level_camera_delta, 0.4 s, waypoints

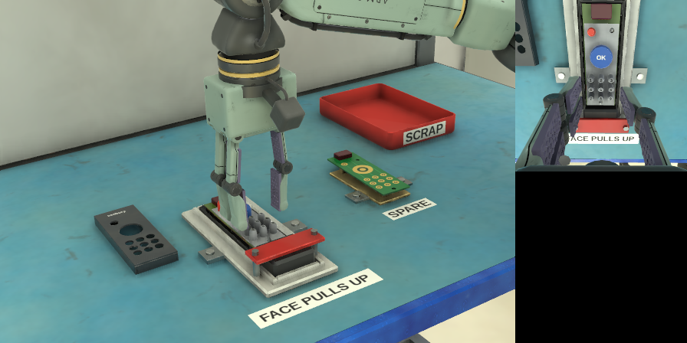R -19 379 721, 0 100 0, 86 0 51, 46. Camera 1319, -2 43 90, 100 5 0

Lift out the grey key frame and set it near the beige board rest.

R499518500500501500495
